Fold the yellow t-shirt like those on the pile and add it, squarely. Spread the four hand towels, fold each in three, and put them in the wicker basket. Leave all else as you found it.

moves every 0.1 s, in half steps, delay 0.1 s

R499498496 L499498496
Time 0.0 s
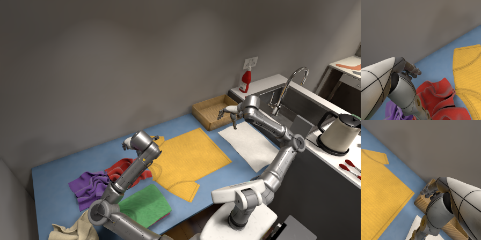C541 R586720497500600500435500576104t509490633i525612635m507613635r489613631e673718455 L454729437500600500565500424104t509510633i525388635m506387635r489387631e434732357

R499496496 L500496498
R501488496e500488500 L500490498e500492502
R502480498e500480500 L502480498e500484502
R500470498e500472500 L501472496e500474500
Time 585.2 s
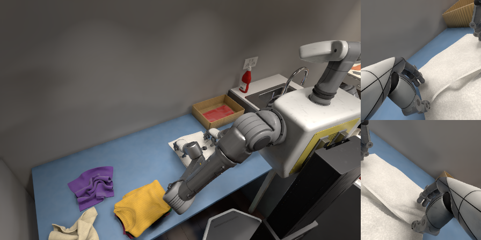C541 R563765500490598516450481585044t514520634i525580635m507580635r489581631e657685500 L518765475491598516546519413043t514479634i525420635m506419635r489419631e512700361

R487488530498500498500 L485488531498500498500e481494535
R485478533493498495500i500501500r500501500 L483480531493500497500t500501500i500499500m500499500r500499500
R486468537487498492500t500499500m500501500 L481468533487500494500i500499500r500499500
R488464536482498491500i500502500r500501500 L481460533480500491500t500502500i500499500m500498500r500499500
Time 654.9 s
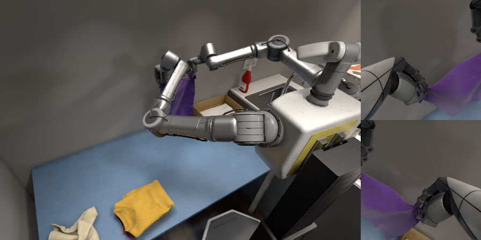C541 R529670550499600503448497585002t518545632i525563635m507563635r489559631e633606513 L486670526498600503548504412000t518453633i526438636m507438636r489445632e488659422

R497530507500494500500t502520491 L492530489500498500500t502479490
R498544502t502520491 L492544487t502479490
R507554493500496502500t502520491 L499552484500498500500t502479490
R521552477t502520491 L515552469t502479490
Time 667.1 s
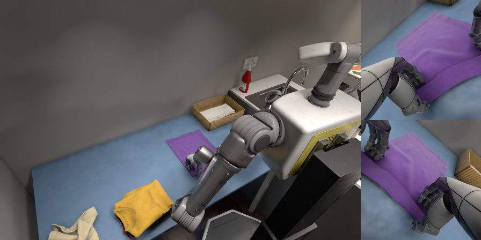C541 R583767459511598483446520582043t514521634i525581635m506581635r488581631e653679502 L540767441510598482548479415043t514479634i525420635m507419635r489419632e521703344

R515500477 L517500477e502494486
R515498477 L517498477
R515498479e497502496 L515498477
R515498477 L514498475
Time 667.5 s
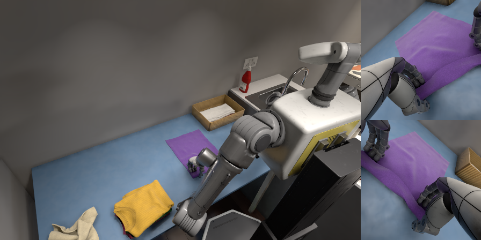C541 R585767455511598483446520582043t514521634i525581635m506581635r488581631e654681500 L542767436510598482549480415043t514479634i525420635m507419635r489419632e523702340

R515498477 L515496477
R515498477 L517496477
R515496477 L517498477
R515496477 L517498477
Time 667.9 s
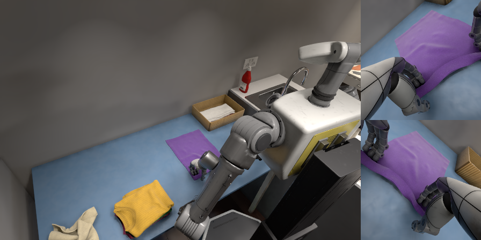C541 R588767451511598483446520582043t514521634i525581635m506581635r488581631e654682499 L545766431510598482549480415043t514479634i525420635m507419635r489419632e525701335

R515498479 L517498477
R515500479e499506496 L515498477
R515500479 L515498477
R513498480 L516500475
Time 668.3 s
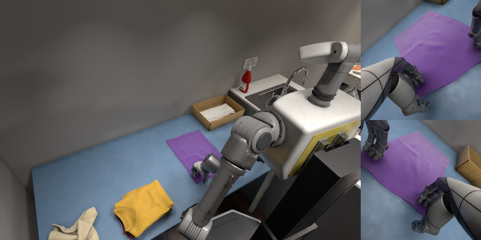C541 R591766446511598483446520582043t514521634i525581635m506581635r488581631e655684497 L548766427510598482549480415043t514479634i525420635m507419635r489419632e527700331

R513498480 L517500477
R513500482 L515498477
R512500486 L511498482
R508500489 L510500486
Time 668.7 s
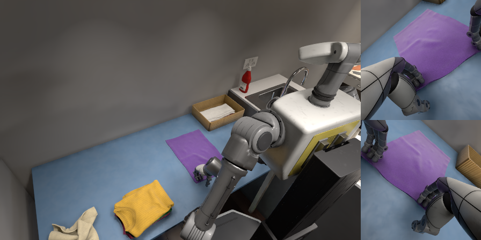C541 R593766442511598483446520582043t514521634i525581635m506581635r488581631e655687495 L551766422510598482549480415043t514479634i525420635m507419635r489419632e530698326

R505500493 L507500493
L504498497
hold
hold
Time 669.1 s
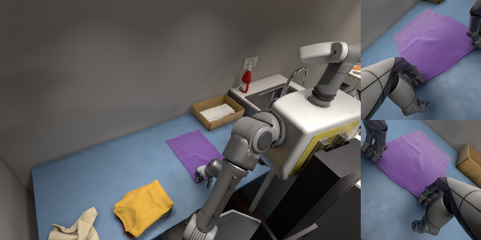C541 R594766441511598483446520582043t514521634i525581635m506581635r488581631e655687495 L552766420510598482549479415043t514479634i525420635m507419635r489419632e530698326

R502484500502502502500t500499500i500501500r500501500e495494505 L500486498502500502500t500501500i500499500m500499500r500499500e491494497
R502470502507504503500m500501500e495494505 L498472498507500505500
R501466508511506506500e496496501 L492468503511500506500i500499500
R497470517516508510500e496498501 L487470510515500508500t500501500
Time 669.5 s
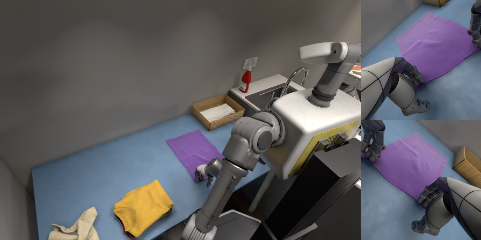C541 R594763442509599486447517583045t514520634i525581635m506581635r488582631e655687495 L551763421508599485549483414045t514479634i525419635m507418635r488418632e529697325

R489478534516508510500e495494505 L479478522516502510500
R483488547515506508500e495488509 L470488531516500510500
R480498552515502508500e498486511 L467498538515500508500
R483508545513500508500e497490507 L471506533513500506500
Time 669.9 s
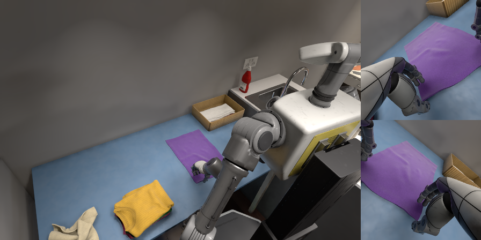C541 R591759450502600496451504587045t514520634i525581635m506582635r488582631e654685497 L546759426502600496549496413045t514480634i525419635m507418635r488418632e528696323

R487516532509500507500e499496504 L479514523509500507500
R493516521507500505500 L488514516507500505500
R498508511 L495510509
hold
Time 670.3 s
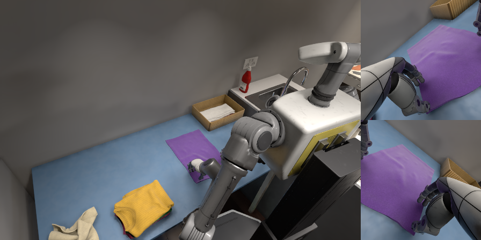C541 R587762457498600503450497587045t514520634i525581635m506582635r488582631e654684497 L541762432498600502549503413045t514480634i525419635m507418635r488418632e528697325

R502500500
hold
hold
R504504497 L504504499
R504512497 L504510499
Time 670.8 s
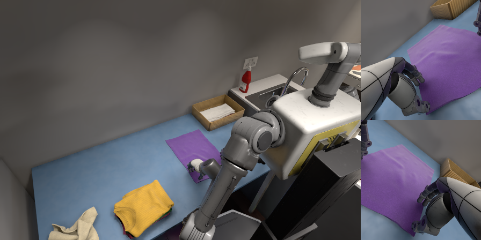C541 R587762457498600503450497587045t514520634i525581635m506582635r488582631e654684497 L541762432498600503549503413045t514480634i525419635m507418635r488418632e528697326

R502520498500502500500 L504518499502500500500
R502526498 L502524500
R502522498 L502522500
R502516498e495502497 L502516500
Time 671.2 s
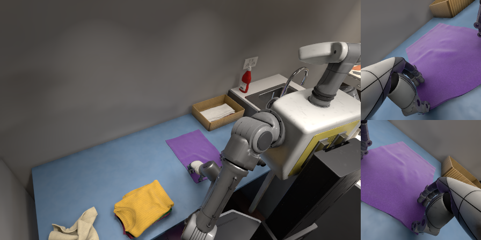C541 R587767457499600503451497587045t514520634i525581635m506582635r488582631e654687495 L541767432499600503549503413045t514480634i525419635m507418635r488418632e530698326

R502508498
hold
L502498500
hold
Rm501500500
R502500500 L502500500
R502502500t500499499 L502502500
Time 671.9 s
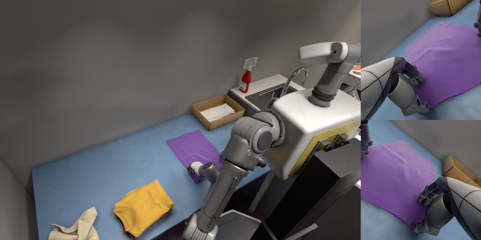C541 R587769456498600503451497587045t514520634i525581635m506582635r488582631e654687495 L541768432499600503549504413046t514480634i525419635m507418635r488418632e531699326

L502502500
R502502500
L502502500
R502502500t500501501i500498500m500498500r500498500 Lt500498500i500501500m500501500r500502500
Rt500504500r500497500 L502502502t500494499i500502500r500505500
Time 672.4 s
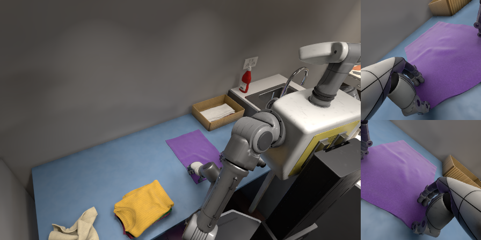C541 R587769457498600503451497587045t514519634i525581635m507581635r488582631e654687495 L541769432499600503549503413046t513480634i525419635m507419635r488418632e531699326

R500504502t501514498i500492499m499496499r500494500 L500502502t501485497i500507499m500503499r500505500
R501504504t502525494i499486497m499493498 L500502502t502476495i499512498m500506499r500504500
R501502504t502527493i499485496m500492498r500496500 L500502502t502475493i499514497m499508498r500503500
R500500502t501519495i499488497m500492499r500496500 L501500504t501481495i499512498m499508499r500504500
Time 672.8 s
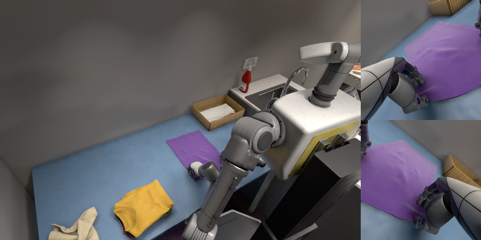C541 R587769457498600503451497587021t517536631i524571634m506576634r488576631e654687495 L541769433499600503549503413022t517463631i524428634m507423634r489423632e531699327

R500500502t499510497i499492498m500493499r500494500 L500500502t500489497i500509498m500507499r500506500
R500502502t499505500i500494500m500494500r500494500 L500500502t499494499m500506500r500506500
R500502502t499505499i500494499r500495500 L500502502t499496500i500505499m500505500r500506500
R500502502t499504499i500494499m500496500r500495500 L500502502t498498500r500504500
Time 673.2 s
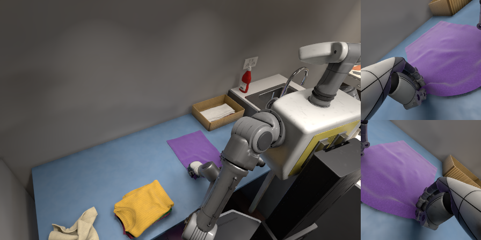C541 R587769458498600503451497587004t518546629i524565633m506568633r488570631e654687495 L540769433498600503549504413004t518453629i524435633m506431633r489430632e530699327

R501504504t499503499i500495499m500497500r500495500 L498502502t499498500m500503500r500504500
Rt499501501i500496500 L498502502t499499500i500504500r500503500
R498502502t499504499i499495499m500498500 L498504502t499497499i500505499m500503500
R499504504t500509497i499493498m500496500r500498500 L500504502t500490497i499508498m500504500r500502500
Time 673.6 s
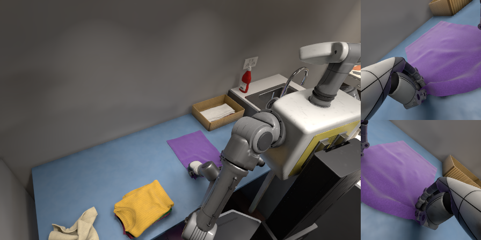C541 R586769458498600503451497587003t518545630i524563634m506565633r488564631e654686495 L540770434498600503549504413004t518454630i524436634m506434633r489434632e530700328

Rt500512495i499491497m500495499r500498500 L499504504t500488495i499509497m500504499r500502500
R501502504t500514495i499490497 Lt500486495i499510497m500505499
R499504504t501514495m500496499r500498500 L499504504t500486495r500502500
R499504504t501515494i499490496m500496499 Lt501486494m500504499
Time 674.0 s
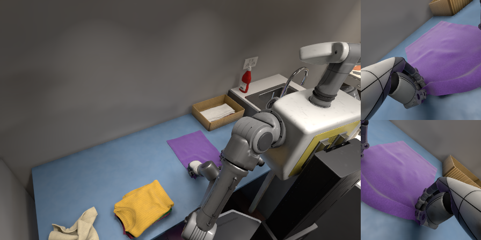C541 R586769459498600503451497587001t518545631i524562634m506563633r488562631e654686496 L540770435499600504549504413001t518454631i524437634m506436633r489437632e530700329

R501504504t501516494i498489496m500495499r500498500 L498504502t501485494i498512496m500505499r500502500
R501504506t501516494i498488496r500498500 L499504504t501485494r500502500
R499504506t501516494 L499504504t501484494
Rt501517493i499487496m499495499r500498500 L498504502t501484493m500505498r500502500
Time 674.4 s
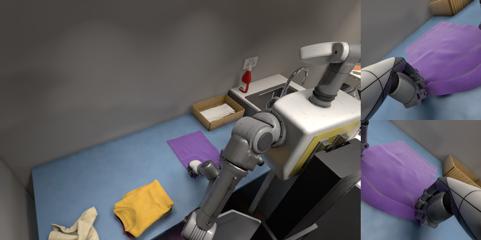C541 R585769460498600503451497587000t518545631i524561634m507562634r488560631e654686496 L539769436499600504549504413000t518454631i524437634m507438634r489439632e530700329

Rt501518492i499487495m499494498r500498500 Lt501483493i499513495
Rt501518492 Lt501483493
Rt501519492i498487495m500494498r500498500 Lt501483493
Rt501519492 Lt501483493
Rt501519492m500494498 Lt501483493
Rt502519492i497487495 Lt501483493i498514495m499506498
Rt502519492m500494498 Lt501483493
Rt502520492r500499500 Lt501483493r500501500
Rt502520491m500493497 Lt501483493
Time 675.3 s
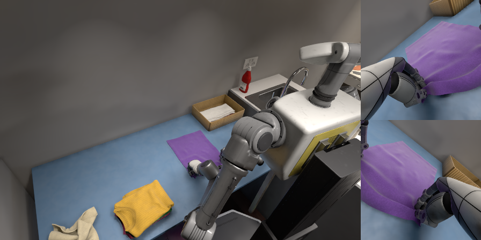C541 R585769460498600503451497587000t518546632i525560635m506560635r488556631e654686496 L539769436499600504549504413000t518453631i524437635m506438634r489441632e530700329

R502502502t502520491i498486494 L500502500t501483493
R502492502500500498500t502520491r500499500 L500492500t501482493
R501480504498500498500t502520491 L498480502496500499500t501482492
R497470509495500497500t502519491 L495468507493498497500t501482492i498515494m500507497r500501500
R496466513493500497500t501514494e497472523 L494462513493500497500t501482492i498516494
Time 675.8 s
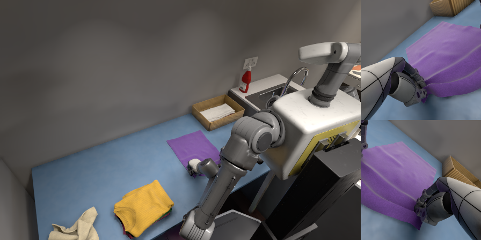C541 R585765461500600501451499587000t519552630i526558634m506556633r488555631e654684498 L538766437500600501550501413000t518453632i524436635m506437635r489441632e528700331

R493466517493500497500t501514494m500497499 L493464519493500497500t501482492
R487470522493500497500t498490504i499501501m500503502r500498500 L489470522493500497500t501482492
R492482515t498493504i499497501m500500502 L492480515t501482492
R499492506t499495504m500498502r500501500 Lt501482492
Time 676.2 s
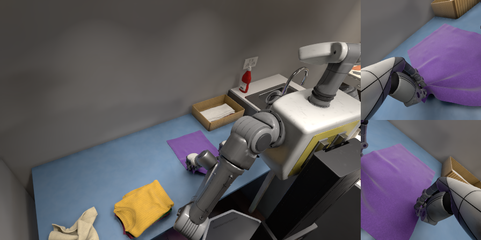C541 R583760465502600497451504587000t518547633i525559636m506557634r488554632e654678502 L536760440502600497550497413000t518453632i524436635m507437635r489442632e523700335

Rm500500501r500501500 Lt501482492
Rt501510496i498493497m500497499 Lt501482492
Rt502518493i497489496m500495498 Lt501482492
Rt503525488i496484493m499492496 Lt501482492
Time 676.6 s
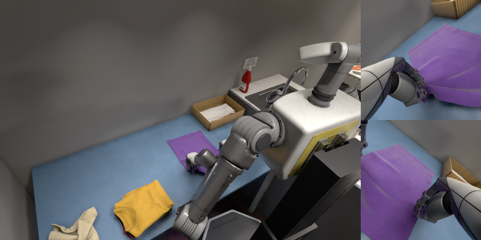C541 R583760465502600497451504587000t518546634i525556635m507556635r488555632e654678502 L536760440502600497550497413000t518453632i524436635m507437635r489442632e523700335

Rt503525489r500501500 L502498500t501482492
R504498497t501515493i499490495m500497498r500502500 Lt501482492
R505498493t500502499i501496498m501503501r500503500 Lt501482492
R506500489502500502500t498491501i501504500m501509502r500507500 Lt501482492
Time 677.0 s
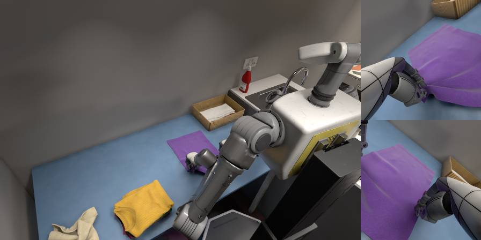C541 R583760465502600497451504587000t518548633i525557636m506554634r488557632e654678502 L536760440502600497550497413000t518453632i524436635m507437635r489442632e523700335

R506500487502502502500t499494501i500501500m500505501r500503500 Lt501482492
R506500485502502502500t499492501i500504500m500506501r500504500 Lt501482492
R505500483502504502500t500497500i501501500m500502500r500501500 Lt501482492
R507502479504504501500t499495500i500505500m500505500r500504500 Lt501482492
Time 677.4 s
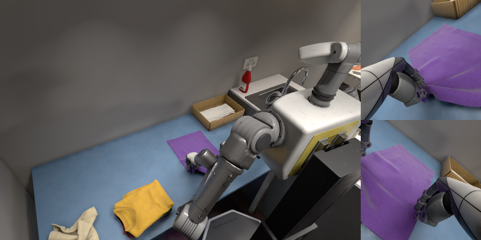C541 R584760462501600498452502588003t517541634i525560636m507561635r488561631e654680501 L536760440502600497550497413000t518453632i524436635m507437635r489442632e523700335

R507502479504504501500t500499500i500502500m500501500r500502500 Lt501482492
R506504477505504503500t499496500i500505500m500504500r500504500e492514485 Lt501482492
R506506477505506503500t500498500i500502500m500502500r500502500 Lt501482492
R507512470507508503500t499495500i500505500m500505500r500505500 Lt501482492
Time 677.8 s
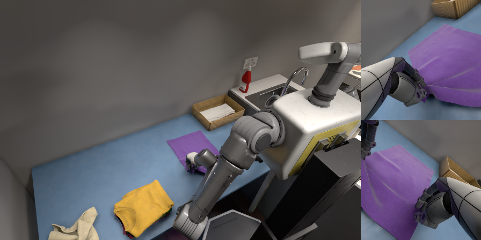C541 R585761458499600501455499589011t516537634i525564636m507564635r488565631e653684497 L536760440502600497550497413000t518453632i524436635m507437635r489442632e523700335

R507518468506508501500t500498500i500501500m500501500r500501500 Lt501482492
R506526477504506501500t499496500i500504500m500504500r500504500 Lt501482492
R504528487502504502500t499494500i500506500m500506500r500506500e510528474 Lt501482492
R503526495t499491500i500510500m500510500r500510500e517526479 Lt501482492
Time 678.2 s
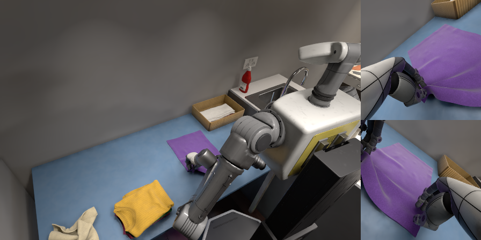C541 R585765453498600505460495591018t516533634i525568636m507568635r488568631e651690491 L536760440502600497550497413000t518453632i524436635m507437635r489442632e523700336

R504520497t498489500i500511500m500511500r500511500e516520485 Lt501482492
Rt498490500i500510500m500510500r500510500e511510492 Lt501482492
Lt501482492
R502500500t499494500 Lt501482492
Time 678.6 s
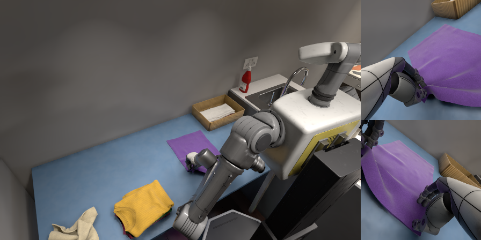C541 R585768452498600505460495591042t514522634i525581636m507581635r488581632e654694488 L536760440502600497550497413000t518453632i524436635m507437635r489442632e523700336

Rt499496500 Lt501482492
Rt499496500 Lt501482492
Lt501482492
R504502499 Lt501482492
R502504500 Lt501482492
Lt501482492
Lt501482492
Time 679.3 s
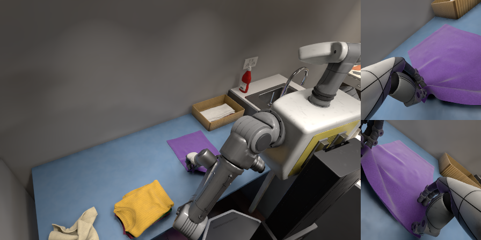C541 R585769453498600505460495591048t513518634i525582636m507582635r488583632e655694488 L536760440502600497550497413000t518453632i524436635m507437635r489442632e523700336

Rt500501500i500498500m500498500r500498500 Lt501482492
R502504500t500505500i500497500r500496500 Lt501482492
R502504502t501514498i499492499m500496499r500494500 Lt501482492
Rt502525495i499487497m500493498r500495500 Lt501482492
R501504504502500502500t502528493i499485497m500492498r500495500 Lt501482492
R499502504t501520494i499488497m500492498r500495500 Lt501482492
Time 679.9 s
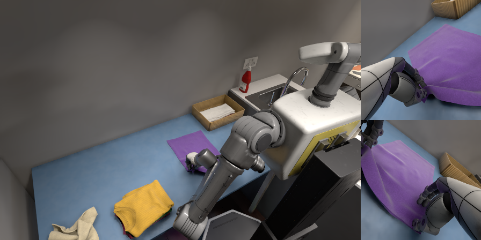C541 R585769453498600504460495591030t515530633i524574634m507578634r488577632e655694488 L536760440502600497550497413000t518453632i524436635m507437635r489442632e523700336

R501500504502500502500t500511496i500491498m500493499r500494500 Lt501482492
R500500502t499504500i500495499m500495500r500494500 Lt501482492
R500502502t498502501m500496501r500495500 Lt501482492
R501502504502500500500t498502501i500495500r500496500 Lt501482492
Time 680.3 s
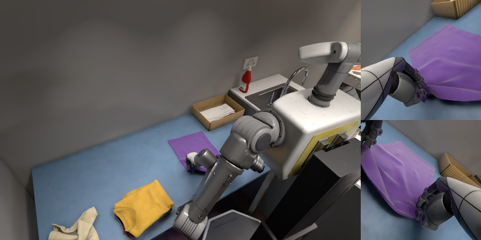C541 R585769454497600506460494591005t518546628i524565633m507569633r488571632e655694488 L536760440502600497550497413000t518453632i524436635m507437635r489442632e523700336

R501502504t499502500m500496500r500496500 Lt501482492
R501502504t499502500r500496500 Lt501482492
R501502504t499504499i499495499m500496500r500496500 Lt501482492
R501504504502500502500t499504499 Lt501482492
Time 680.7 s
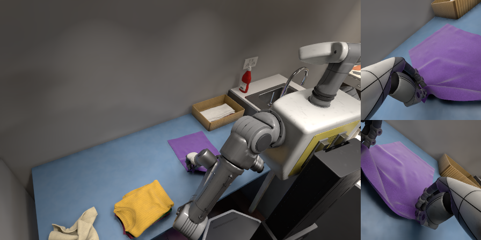C541 R584769455497600507460493591004t518545630i524563634m507566634r488565632e654694488 L536760440502600497550497413000t518453632i524436635m507437635r489442632e523700336

R501504504t500508497i499493498m500496499r500498500 Lt501482492
R503502504t500514495i499490497m499494498r500498500 Lt501482492
R501502506t501514495 Lt501482492
R501504506t501515494i499490496 Lt501482492
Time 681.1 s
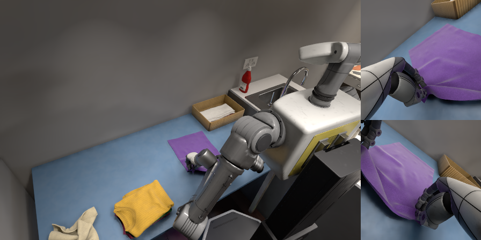C541 R584769455497600508460492591002t518545631i524562634m507564634r488562632e654694488 L536760440502600497550497413000t518453632i524436635m507437635r489442632e523700336

R501504506t501516494i499489496m500494498r500498500 Lt501482492
Rt501516494i499488496 Lt501482492
R503504504502500502500t501516494 Lt501482492
R503504504t501517493i498487495m500494498r500498500 Lt501482492
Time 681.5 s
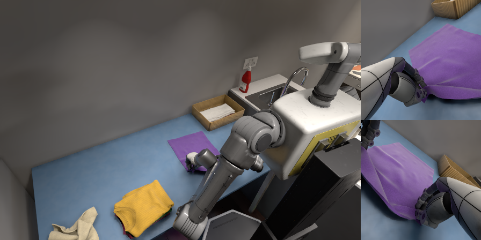C541 R584769456496600508460492591000t518546631i525562634m506562634r488560632e655694488 L536760440502600497550497413000t518453632i524436635m507437635r489442632e523700336

Rt501517493 Lt501482492
Rt501517493m500494498 Lt501482492
R502502502t501518493m500494498 Lt501482492
Rt501518492i498487495r500499500 Lt501482492
R502504502t501518492 Lt501482492
Rt501518492m500493497 Lt501482492
Rt501518492i497486495 Lt501482492
Rt501518492 Lt501482492
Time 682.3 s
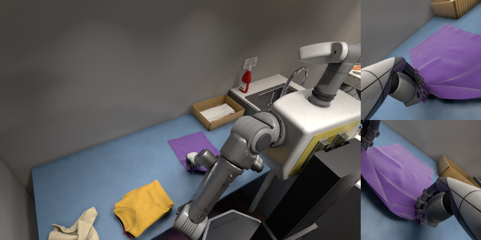C541 R583769456496600508460491591000t518546632i525561635m507561634r488558632e655694488 L536760440502600497550497413000t518453632i524436635m507437635r489442632e523700336

Rt501518492r500499500 Lt501482492
R504504501t501519492 Lt501482492
R504498501t501519492 L502498500t501482492
R505486503498500498500t502519492 L502496500t501482492
R505478505495500497500t502519491i498486494m499493497 L502494502498500500500t501482492
R506472509493498495500t502519491r500499500 L503492504t501482492
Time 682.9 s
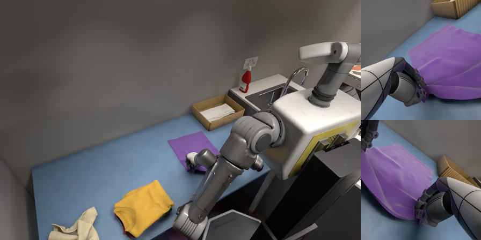C541 R584767457497600507460492591000t518546632i525561635m507561634r488557632e655693489 L536759440502600497550496413000t518453632i524436635m507437635r489442632e523700336

R502470512493498495500t502519491 L501492504498500498500t501482492
R502472514493498497500t502519491e502476526 L498492502498500498500t501482492
R501474516491498497500t502519491 L499492504498500498500t501482492
R497476519491496495500t502519491m500493497 L499492506498500498500t501482492
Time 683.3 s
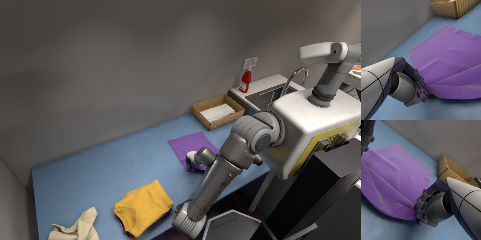C541 R584762459499600502458498591000t518546632i525560635m506561634r488556632e656689493 L536758441503600495550494413000t518453632i524436635m507437635r489442632e521700337

R496478523491496495500t502519491 L497492509t501482492
R494478525491496495500t502519491 L495494509496500501500t501482492
R496482523491496495500t502519491 L495494509t501482492
R495486519493496497500t502519491 L497494507498500498500t501482492
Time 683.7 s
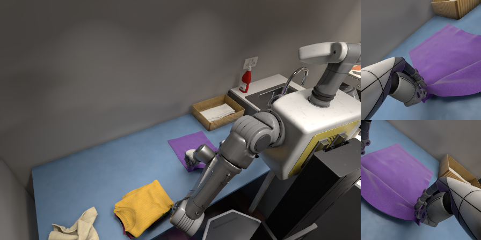C541 R583757464503600495456506589000t518546632i525560635m507561634r488556632e658684499 L535757443504600493550492414000t518453632i524436635m507438635r489442632e520700340

R498492512496496499500t502519491e500482514 Lt501482492
Rt502519491e499488508 Lt501482492
R502498500t502519491 L502498500t501482492
Rt502519491 Lt501482492
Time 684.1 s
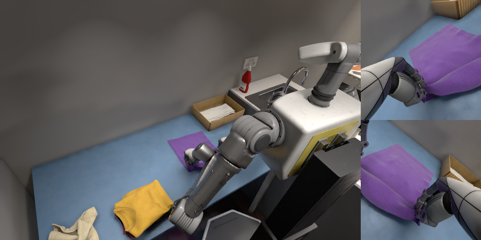C541 R582756466505600493454508588000t518546632i525560635m507561634r488556632e658680501 L534757444504600492550491414000t518453632i524436635m507438635r489442632e519700341

Rt502519491 Lt501482492
Rt502519491 Lt501482492
Rt502519491 Lt501482492
Rt502519491 Lt501482492
R502498500t502519491 L502498500t501482492
R499498506498502500500t502519491 L499496506500502500500t501482492
R496496513t502519491 L494494513498504500500t501482492
R493496521496502499500t502519491 L490494524496506499500t501482492
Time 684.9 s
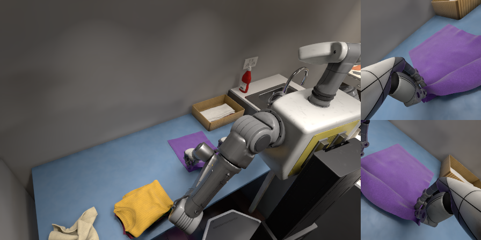C541 R582756467504600492454509589000t518546632i525560635m507561634r488556632e658680502 L534756445504600492549491413000t518453632i524436635m507438635r489442632e519700342

R490498528494502499500t502519491 L485496531495506497500t501482492
R487500532493502497500t502520491e498482512 L483498535493504497500t501482492
R487502532493504497500t502520491e494482513 L485500533493504497500t501482492
R485506533491504497500t502520491e494484511 L485504533493504497500t501482492
